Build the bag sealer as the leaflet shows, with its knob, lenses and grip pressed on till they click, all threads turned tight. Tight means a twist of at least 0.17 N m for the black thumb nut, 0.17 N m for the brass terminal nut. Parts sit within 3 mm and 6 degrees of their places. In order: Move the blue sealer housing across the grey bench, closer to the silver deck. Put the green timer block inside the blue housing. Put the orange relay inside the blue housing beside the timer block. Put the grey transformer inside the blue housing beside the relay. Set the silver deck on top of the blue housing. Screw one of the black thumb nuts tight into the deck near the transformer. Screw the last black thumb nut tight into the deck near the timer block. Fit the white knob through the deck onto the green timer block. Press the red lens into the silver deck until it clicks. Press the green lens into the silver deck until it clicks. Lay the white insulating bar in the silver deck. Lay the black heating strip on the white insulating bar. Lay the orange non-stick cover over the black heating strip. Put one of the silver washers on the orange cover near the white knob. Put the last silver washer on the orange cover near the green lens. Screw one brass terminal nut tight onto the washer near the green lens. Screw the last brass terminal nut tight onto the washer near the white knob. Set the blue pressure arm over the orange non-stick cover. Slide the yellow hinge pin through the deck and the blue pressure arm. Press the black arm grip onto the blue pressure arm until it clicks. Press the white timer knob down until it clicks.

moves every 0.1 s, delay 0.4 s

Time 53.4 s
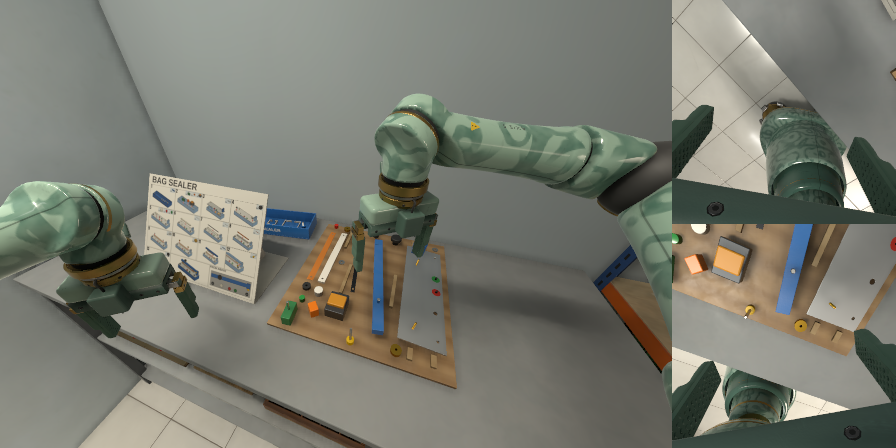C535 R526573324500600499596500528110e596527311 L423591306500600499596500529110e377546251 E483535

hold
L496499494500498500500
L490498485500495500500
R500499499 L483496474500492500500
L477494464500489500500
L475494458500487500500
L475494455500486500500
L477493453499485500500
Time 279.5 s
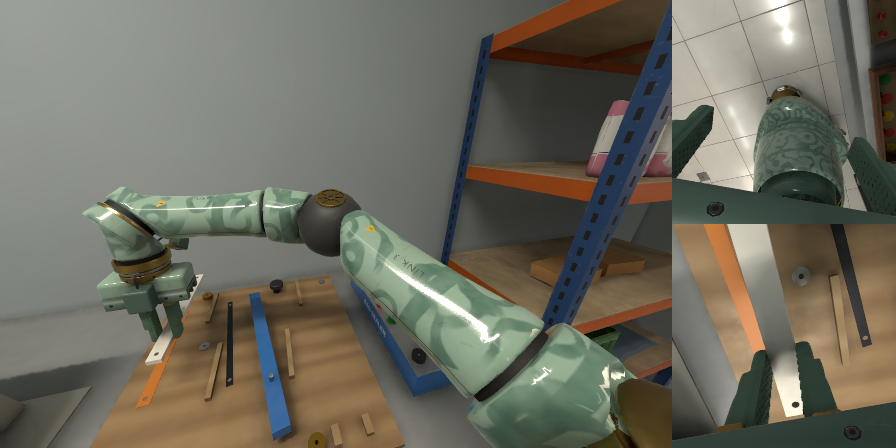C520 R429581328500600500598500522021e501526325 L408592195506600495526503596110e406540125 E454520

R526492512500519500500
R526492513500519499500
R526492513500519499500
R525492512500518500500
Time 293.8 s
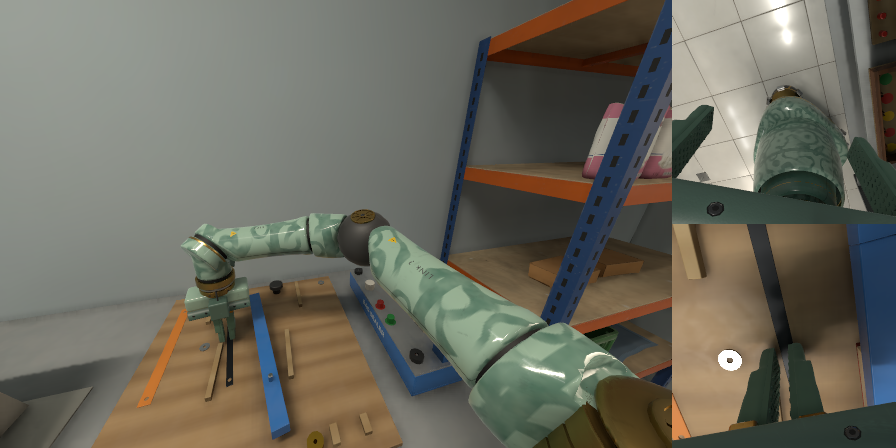C520 R442602346499600499592501539008e513537336 L408593195506600495526503597110e406541126 E454520

R503508503
R503505503
R503504503
hold
hold
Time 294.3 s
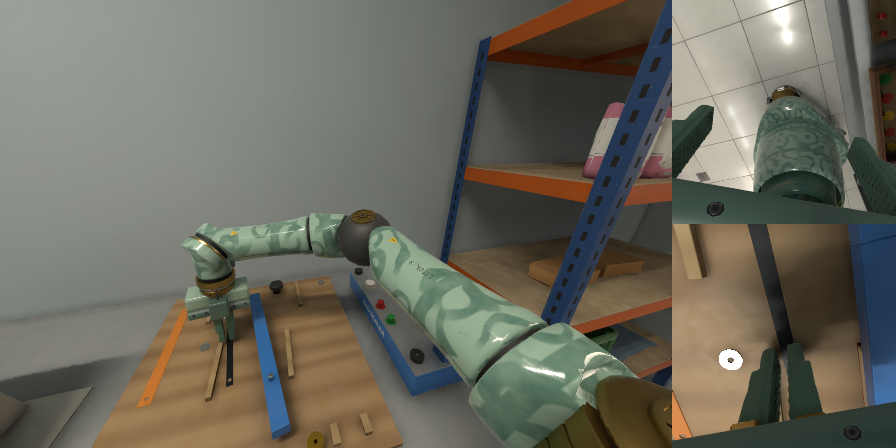C520 R442602345499600499592502539009e514537336 L408593195506600495526503597110e406541126 E454520

R503504503501500499515
hold
R501504502
hold
R501505501
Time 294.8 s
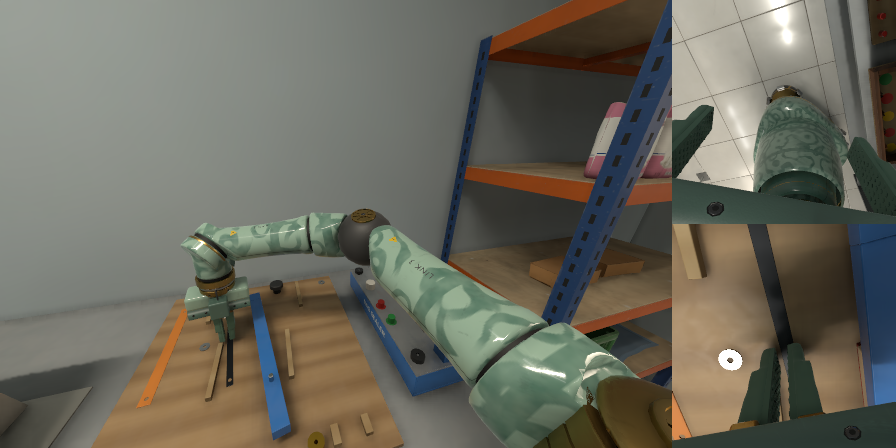C520 R443602346499600499592501539017e514537336 L408593195506600495526503597110e406541126 E454520

R501509501
R501510501501500499486
hold
hold
hold
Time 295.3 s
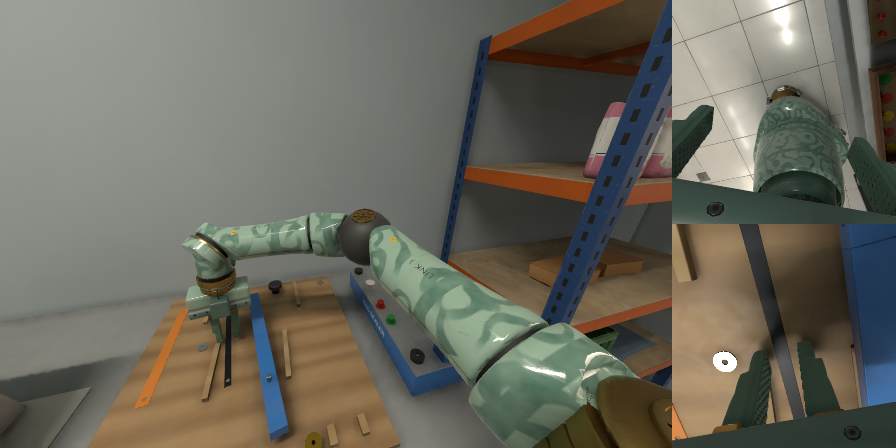C520 R443602346499600499592501539024e514537336 L408592195506600495526503597110e406541126 E454520

hold
hold
R502507501
R502504501
hold
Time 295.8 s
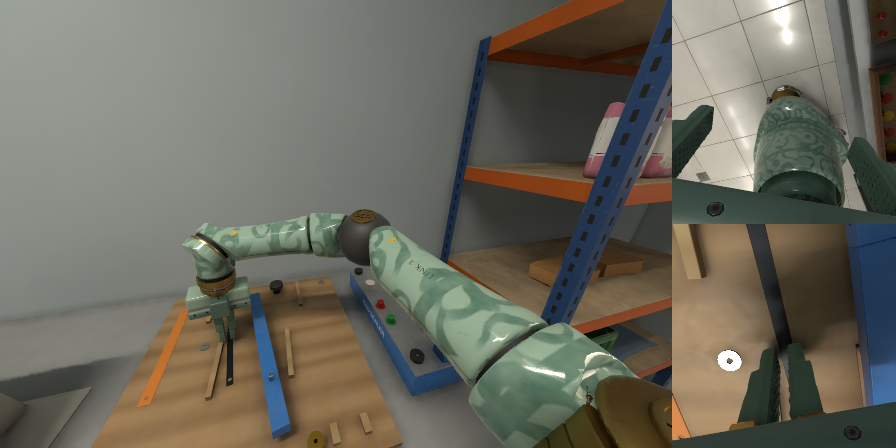C520 R442602346499600499592501539009e513537336 L408593195506600495526503597110e406541126 E454520

hold
R502504501501501499514
R502503501
hold
hold
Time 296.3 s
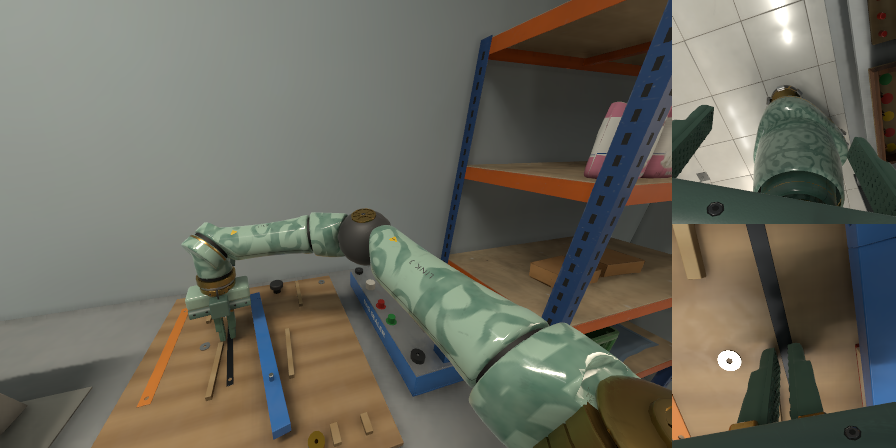C520 R443602346499600499592501539009e514537336 L408592195506600495526503597110e406541126 E454520

hold
R501506500
R501509500501500500486
R501510500
R502510501500500498500
hold
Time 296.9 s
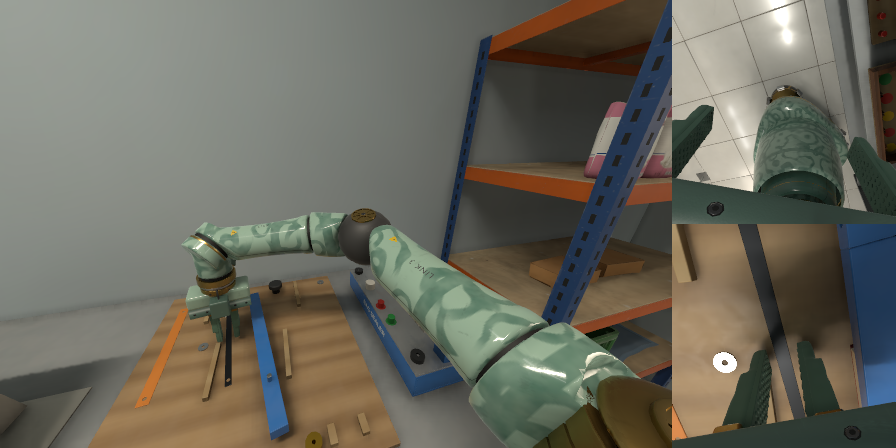C520 R443602346499600500592501539023e514537336 L408592195506600495526503597110e406541126 E454520

hold
hold
hold
R501498500
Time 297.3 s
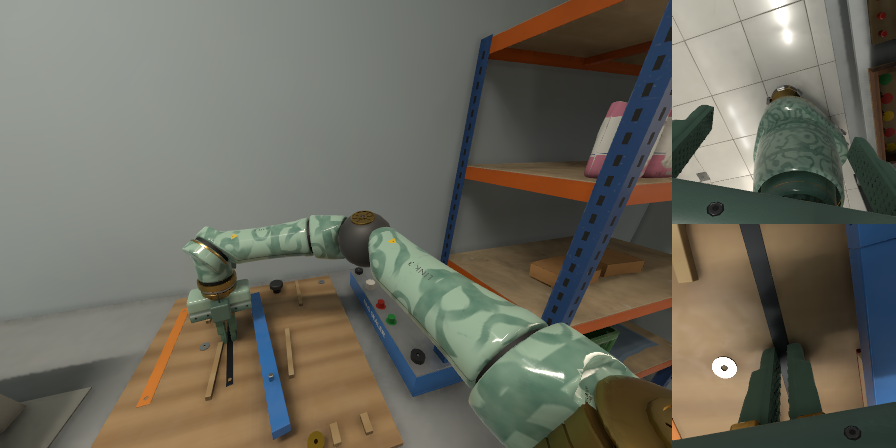C520 R443604346500600500592500539008e513537336 L408592195506600495526503596110e406541125 E454520

R501495500
R500495499
R500497499
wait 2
R499498504
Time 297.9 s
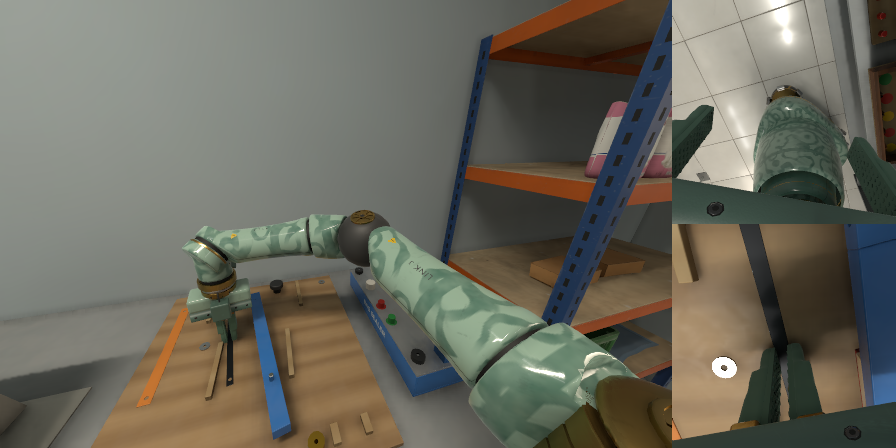C520 R443603346500600500592500539008e514537335 L408592195506600495526504596110e406540125 E454520

R498497507500500500515
R498498505
hold
hold
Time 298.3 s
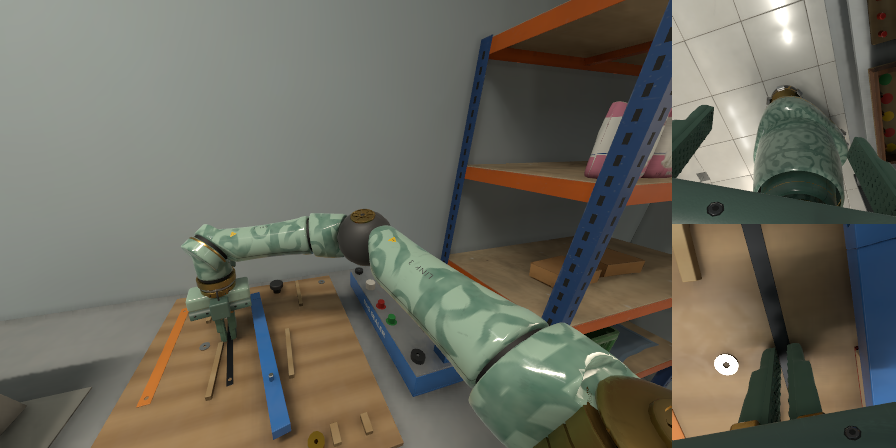C520 R443602347500600500592500539008e513537335 L408592195506600495526504597110e406540125 E454520

hold
R500503500
R500506500
R501506500
R501505500
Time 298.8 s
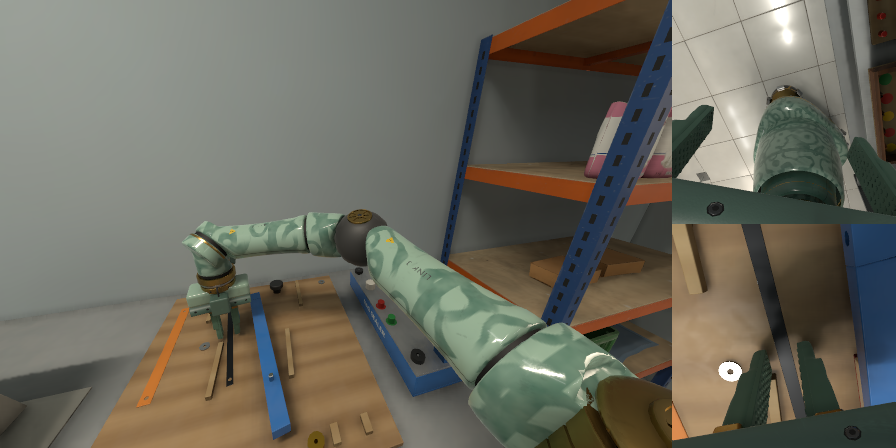C520 R442602348500600500592500539023e512537335 L408592195506600495526504596110e406541125 E454520

hold
hold
hold
R500502499500499500486
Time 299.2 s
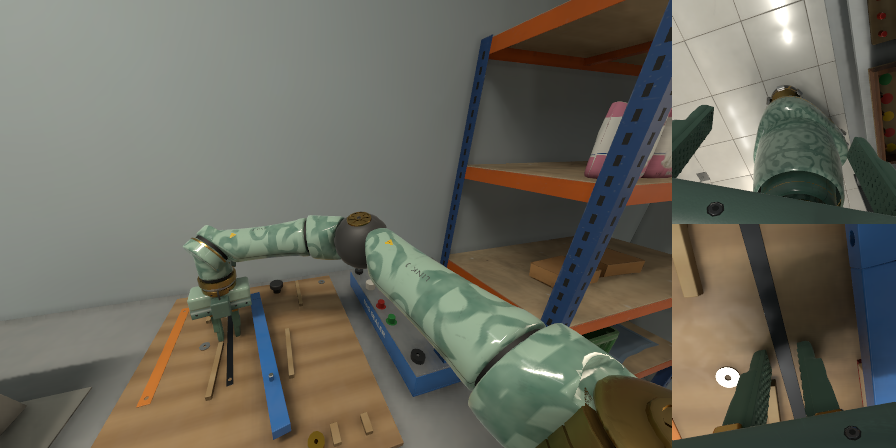C520 R442604348500600500592500539023e512538335 L408592195506600495526503596110e406541125 E454520

hold
hold
hold
hold
R501502500500500501497
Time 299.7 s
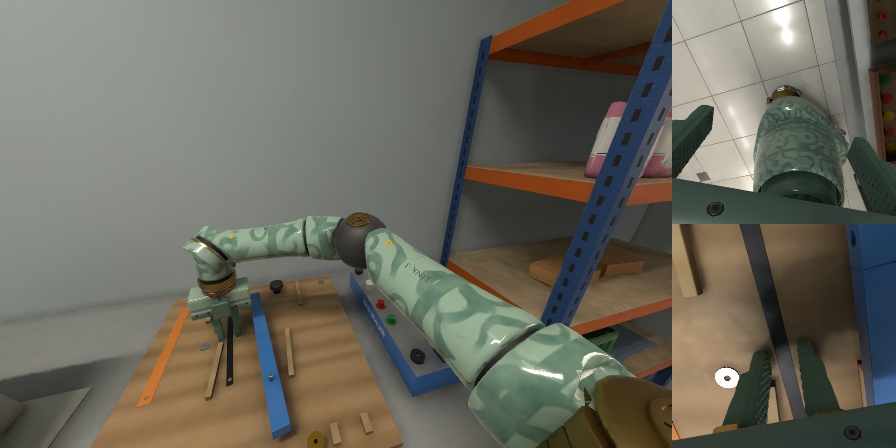C520 R442604348500600500592500540012e512538335 L408593195506600495526503597110e406541125 E454520

hold
hold
hold
R506501500500503500500
R511501499500505500500
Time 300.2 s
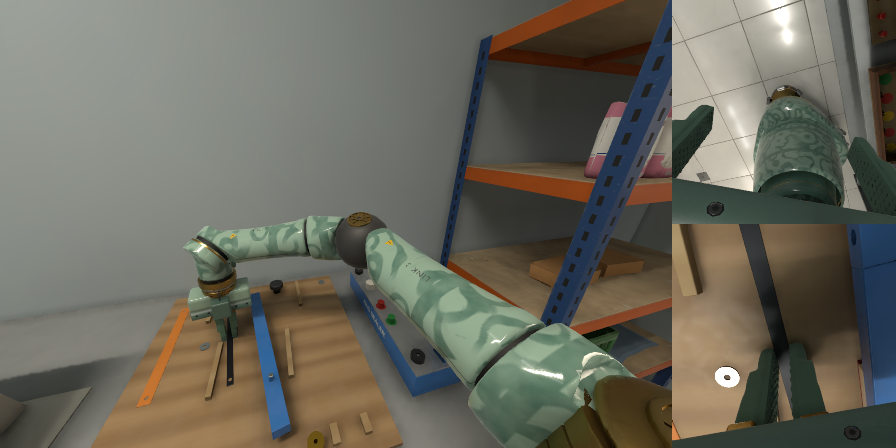C520 R442604348500600500592500540011e513538335 L408593195506600495526503596110e406541126 E454520

R513501497500506500500
R512501493500505500500
R509501487500504500500
R507501482
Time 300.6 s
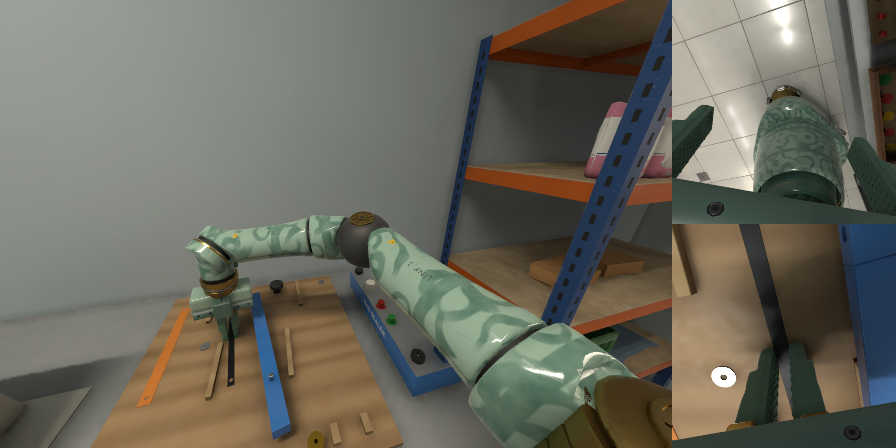C520 R445604348500600500593500536011e515538336 L408593195506600495526503596110e406541125 E454520

R507501480
R507501479499501499500
R507501479
R506501478500501500500
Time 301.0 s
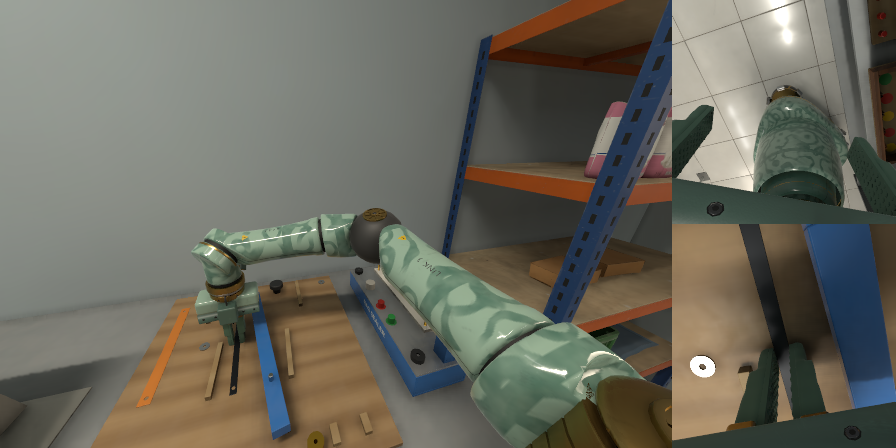C520 R448604343500600501595500531011e519537338 L408592195506600495526503597110e406541125 E454520

R506501479500501500500
R507501479
R507501479499502500500
R507501479
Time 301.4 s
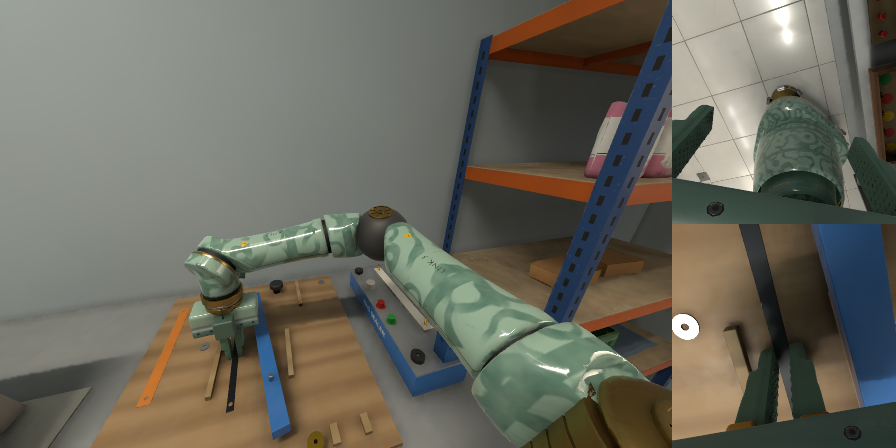C520 R451604334500600501596500530011e521536339 L408593195506600495526504597110e406541125 E454520

R507501479
R506501479500501500500
R506502479
R506502478500501500500
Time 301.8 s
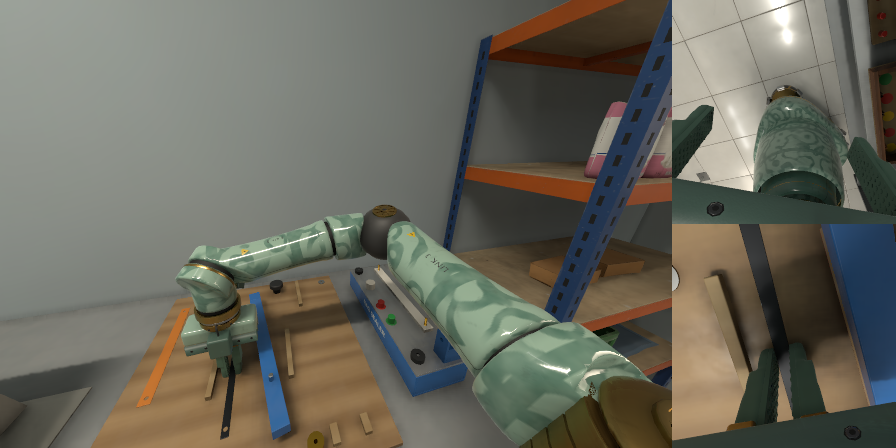C520 R453604325500600500596500528011e523536339 L408593195506600495526503596110e406541125 E454520

R506502478
R506502479499502499500
R506502478
R505502478
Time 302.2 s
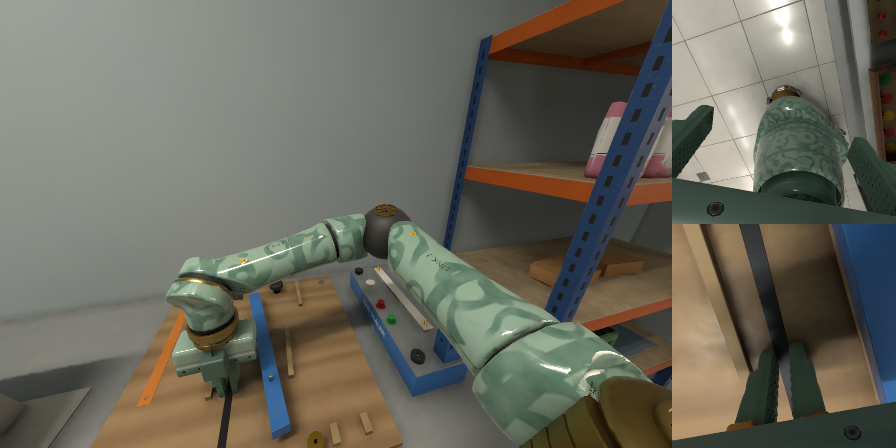C520 R455604316499600501596500526011e522536339 L408593195506600495526504596110e406541126 E454520

R505502478500501500500
R505502479500502500500
R505502479
R505502478500501500500
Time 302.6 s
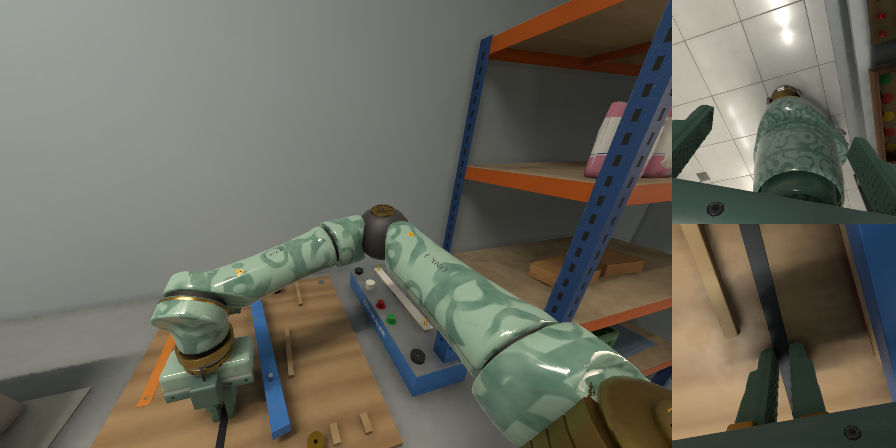C520 R457604307500600500597500525011e521536338 L408593195506600495526504596110e406541125 E454520

R505502478500501500500
R505502478499502500500
R505502479
R505502479500501500500
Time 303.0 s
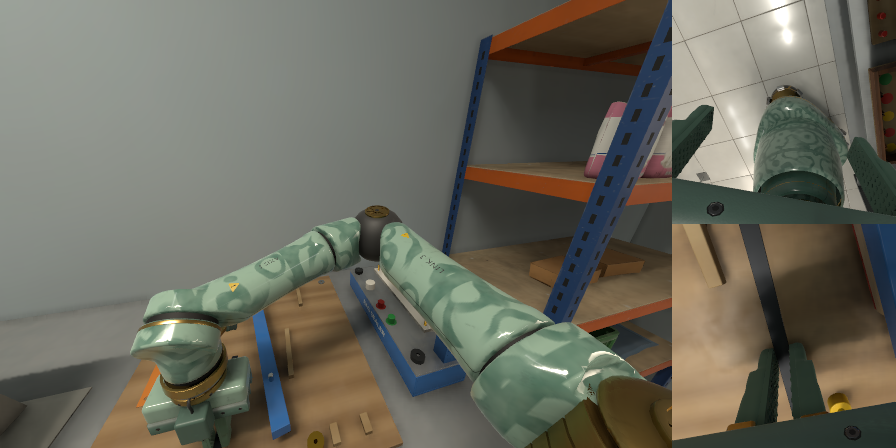C520 R459604298500600501597500523011e518536337 L408593195506600495526504596110e406541125 E454520

R505502480500501500500
R504502482500501500512
R503502489
hold
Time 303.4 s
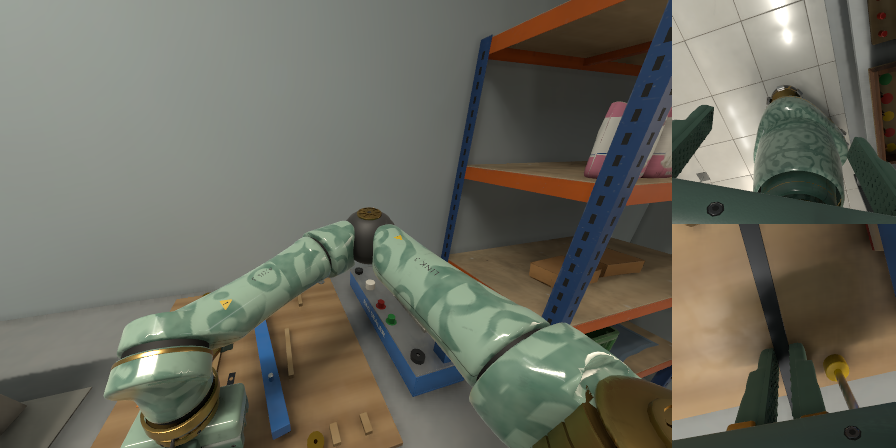C520 R461604289500600500598500521011e514536336 L408592195506600495526504596110e406541125 E454520

hold
R501501499
R502495495
R503488489
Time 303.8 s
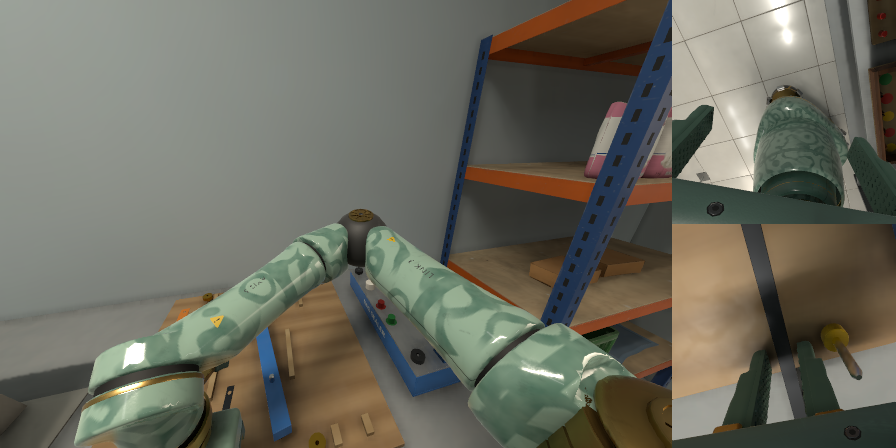C520 R462604284500600501598500520023e511536334 L408593195506600495526504596110e406541125 E454520

R504486484
R504490483
R503495489
hold
R501500499
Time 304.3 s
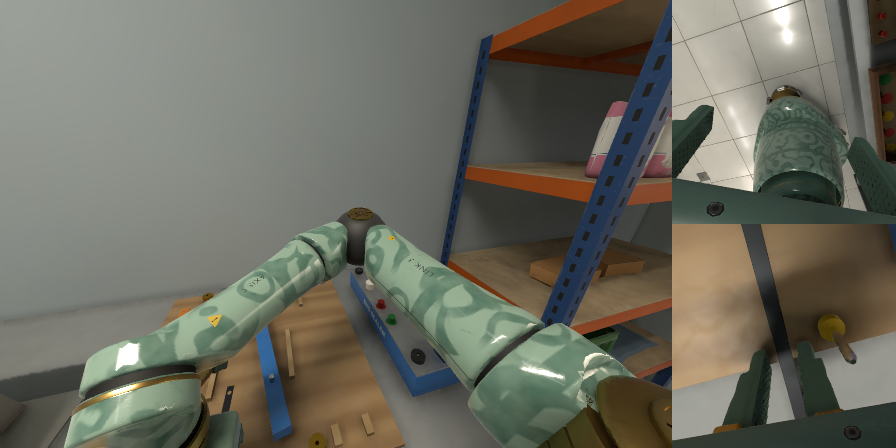C520 R462600281500600501598500520023e510534333 L408592195506600495526504596110e406540125 E454520

hold
R501500498
R502500492
R504502485
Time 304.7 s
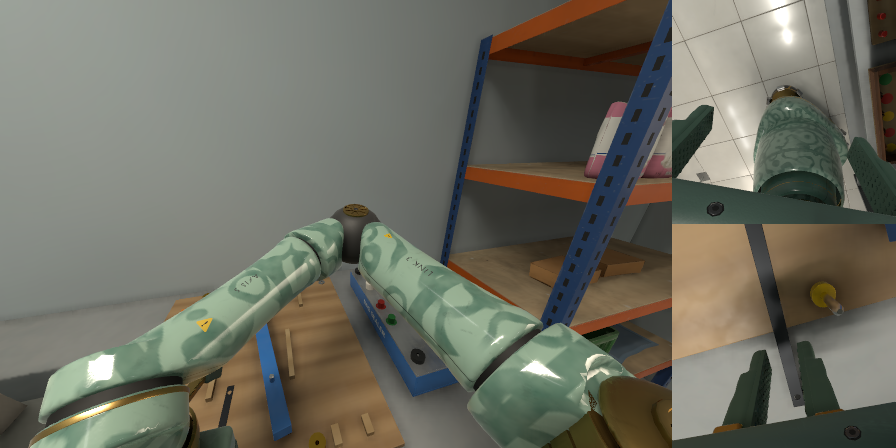C520 R463599277500600500598500520023e508534332 L408592195506600495526504596110e406541125 E454520

R504507485
R503513489
R502513494
R501510498
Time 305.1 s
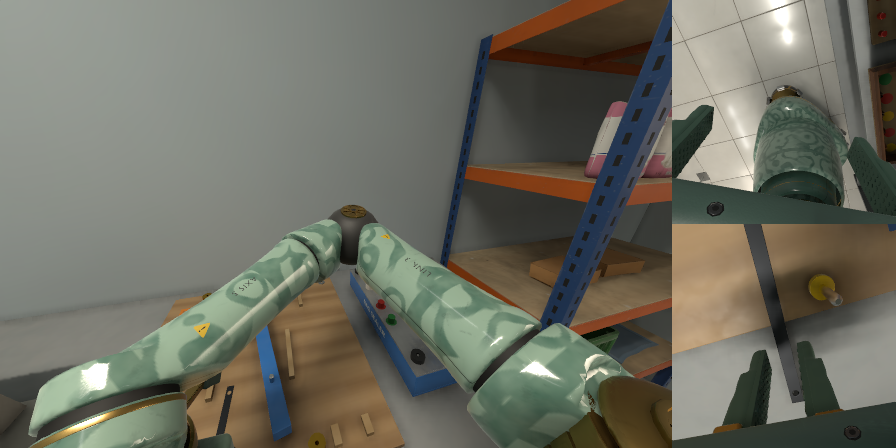C520 R464599274500600500598500520023e506534331 L408592195506600495526504597110e406541125 E454520

hold
R500501500
hold
R500500500500500500485
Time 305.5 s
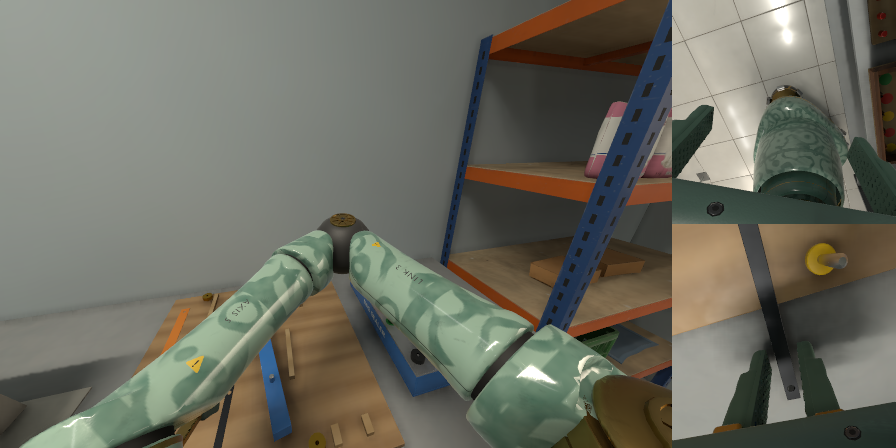C520 R465604271500600500598500520023e504537330 L408593195506600495526504596110e406541125 E454520

hold
R501499500
hold
R500496500500500500496
R500490500500500500504
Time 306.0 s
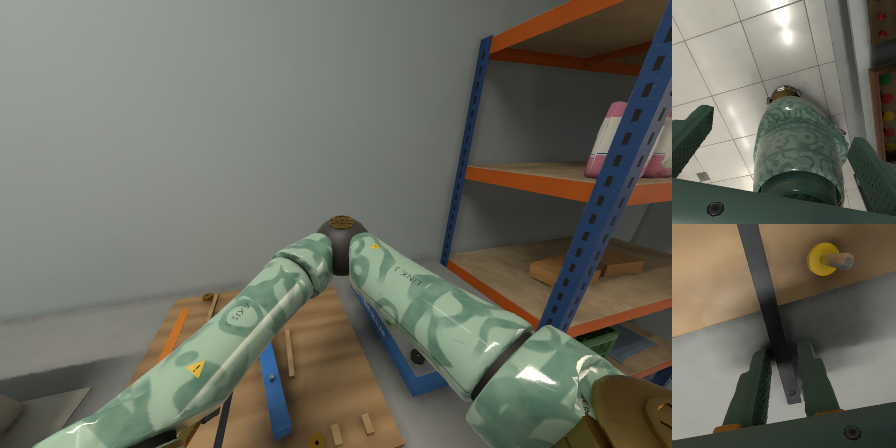C520 R465605271500600500598500520011e504538330 L408593195506600495526504596110e406541125 E454520

R501482500
R501473499
R501466499
R501464499
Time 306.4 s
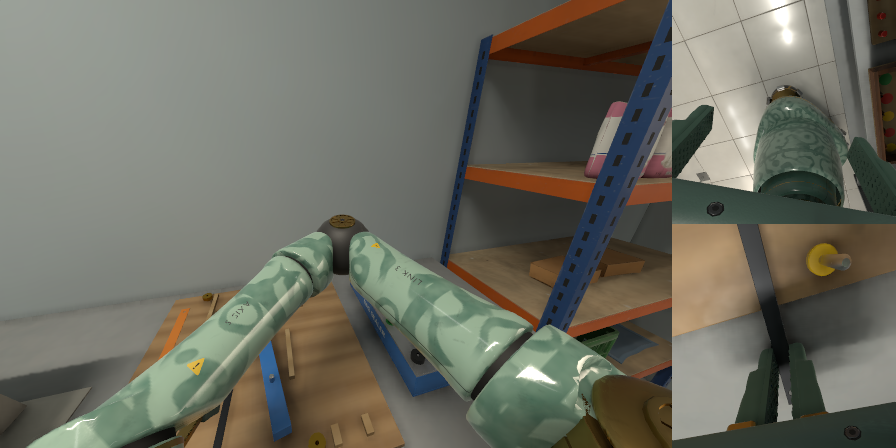C520 R465603271500600500598500520011e504537330 L408593195506600495526504596110e406541125 E454520

R501469500
R500477500
R500486500
R501494499
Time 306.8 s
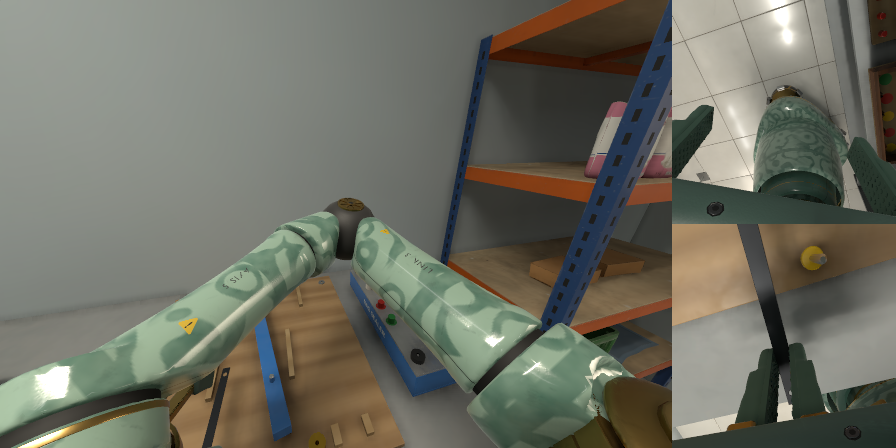C520 R465589271500600500598500520011e506528329 L408593195506600495526504596110e406541125 E454520

hold
hold
R500500500
hold
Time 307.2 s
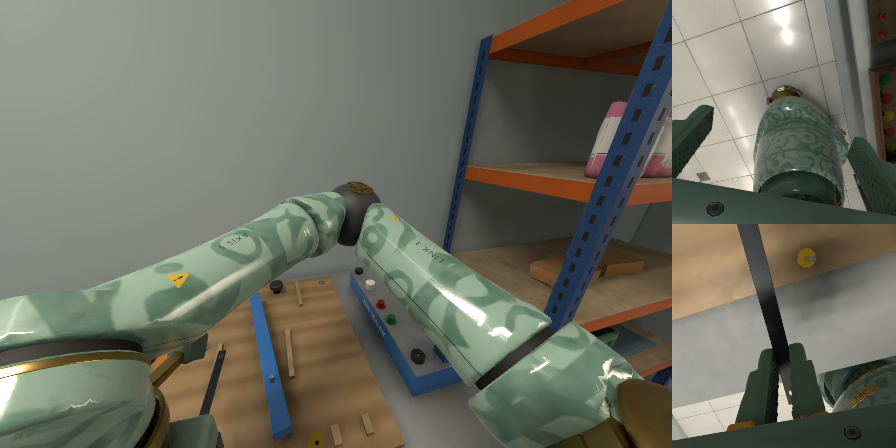C520 R465583271500600500598500520011e507524329 L408593195506600495526504596110e406541125 E454520

R501498501500501500500
R505493507500504500500
R510487515500508500500
R516483525500513500500
R521481533500517500500
R523484535500518500500
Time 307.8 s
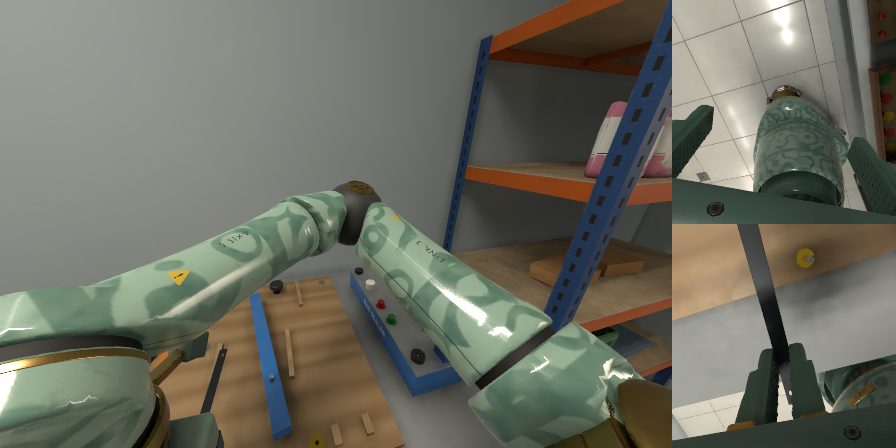C520 R465582272500600500599500517011e509524330 L408593195506600495526503596110e406541125 E454520

R522489533500519500500
R518493528501519500500
R515497524501519499500
R514498522500519499500
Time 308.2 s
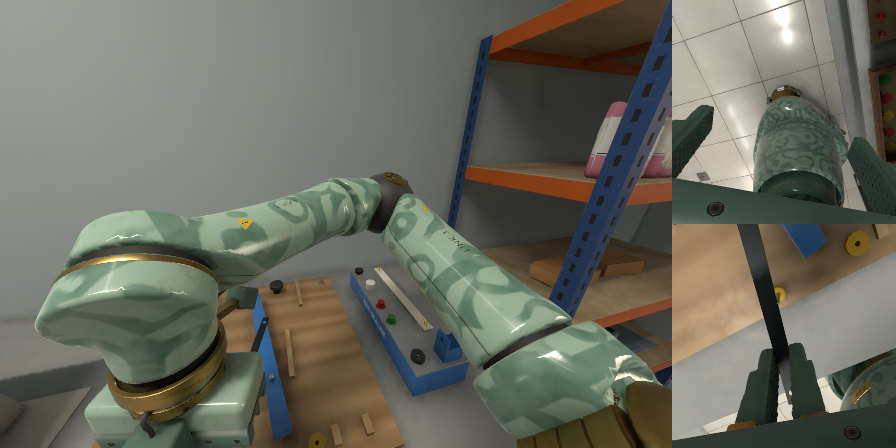C520 R473574285500600500600500494011e525522336 L408592195506600495526503597110e406540125 E454520

R514499522500519500500
R514500522501518500500
R514500521501518500500
R514499521500519500500
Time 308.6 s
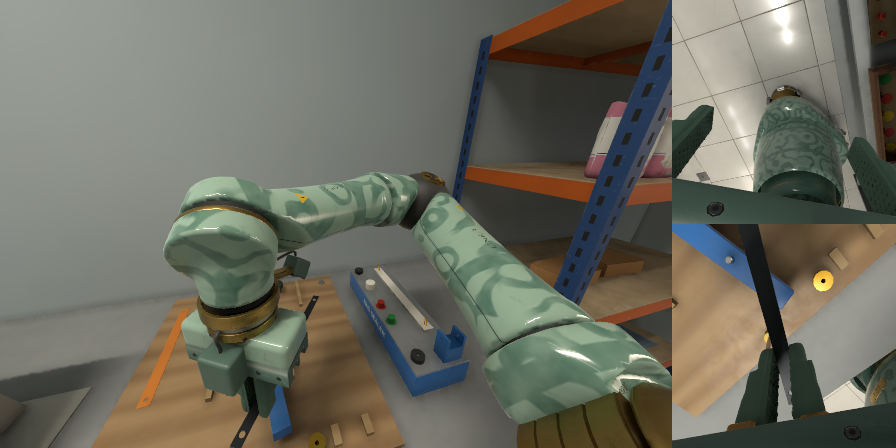C520 R481573296500600500594500466011e538523339 L408593195506600495526503597110e406541125 E454520

R514499522500519500500
R514500522501519500500
R514500521501518500500
R514499521500518499500
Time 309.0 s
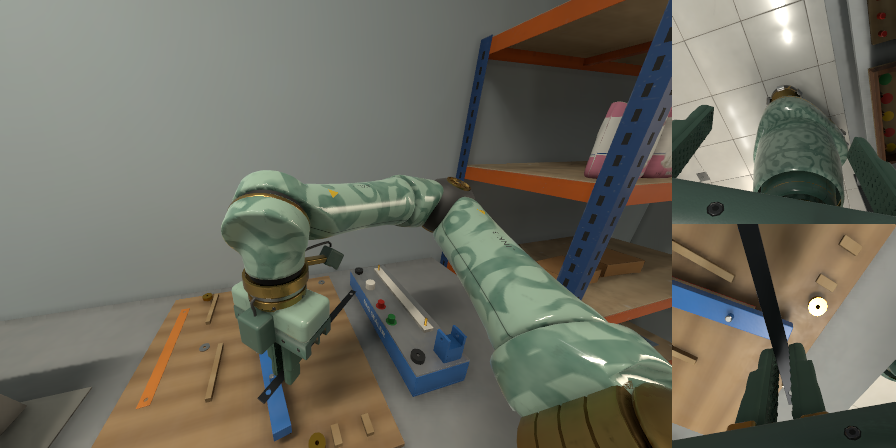C520 R487573305500600500581500441011e549525341 L408593195506600495526503597110e406541125 E454520

R513499521500519499500
R513499521501519500500
R514499522501518500500
R515499522500518500500
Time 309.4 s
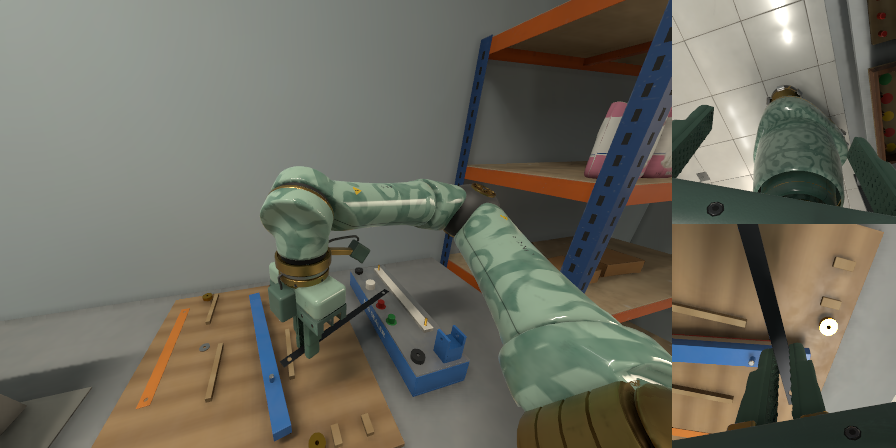C520 R493573315500600500561500421011e559528340 L408592195506600495526503597110e406541125 E454520

R514500521500518500500
R513500521501519500500
R513499521501519500500
R514499521500518500500
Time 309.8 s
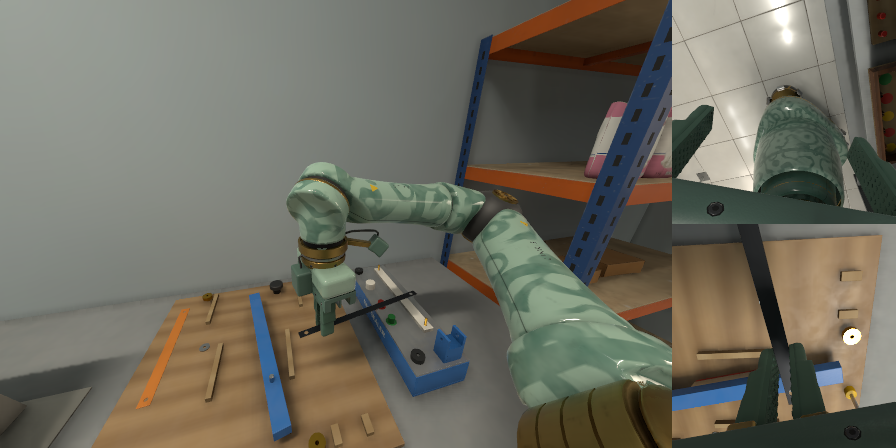C520 R499573324500600500537500407011e568530339 L408592195506600495526503597110e406541125 E454520

R514499521500518499500
R514499521500519499500
R514500521501519500500
R514500521501518500500
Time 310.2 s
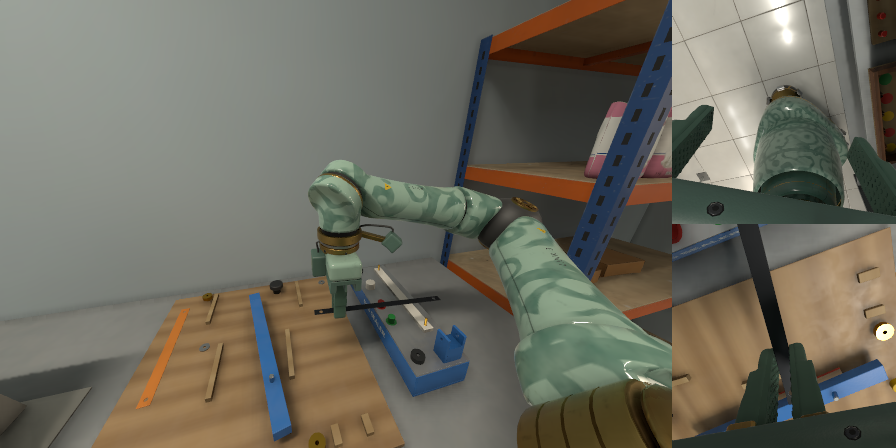C520 R505573334500600500509500400011e575533337 L408592195506600495526503597110e406541125 E454520

R514499521500518500500
R513499521500518500500
R514500521500518500500
R514500521500519500500
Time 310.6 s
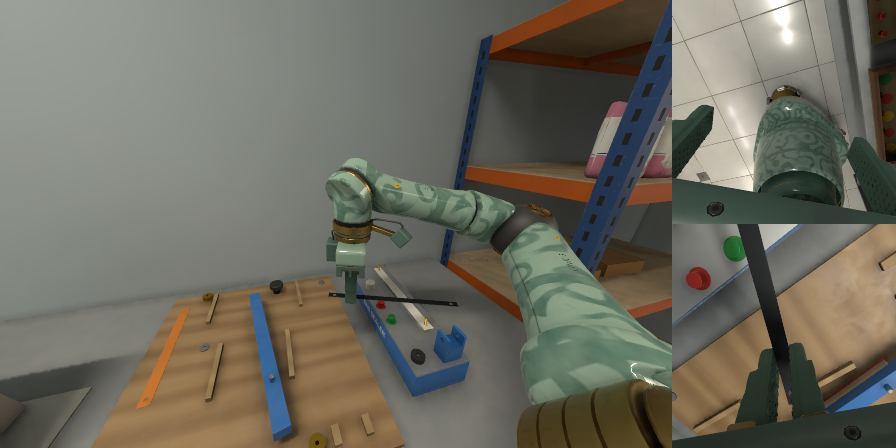C520 R511573343501600500481501402011e580535336 L408592195506600495526503596110e406541125 E454520

R514499521501519499500
R514499521500518499500
R513499521500518500500
R513499521501519500500
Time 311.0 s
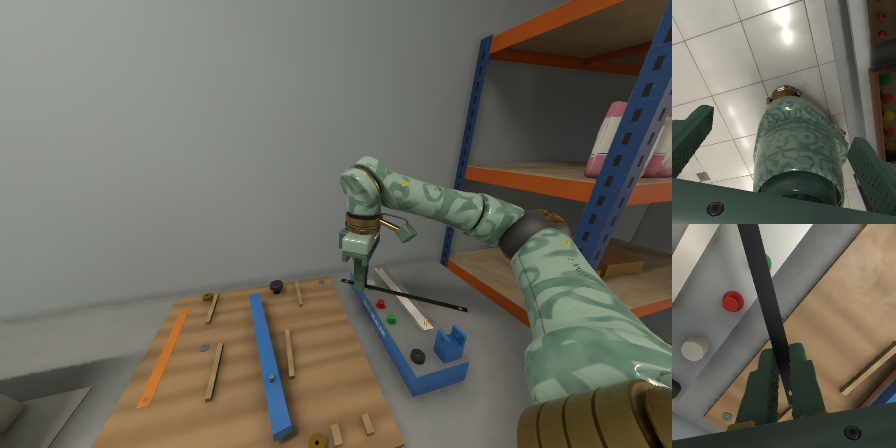C520 R517573352500600500454500411011e583537334 L408592195506600495526503596110e406541125 E454520

R514499521501519500500
R514500521500518500500
R514500521500518500500
R514499521500519500500
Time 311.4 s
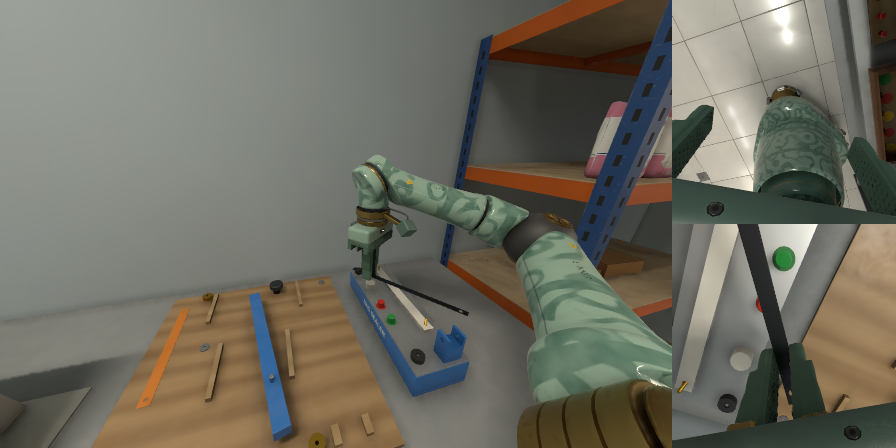C520 R522573362501600500431500427011e585538333 L408592195506600495526504596110e406541125 E454520

R513499521500519500500
R513500521500518500500
R513502521501517499500
R515512523501513499500
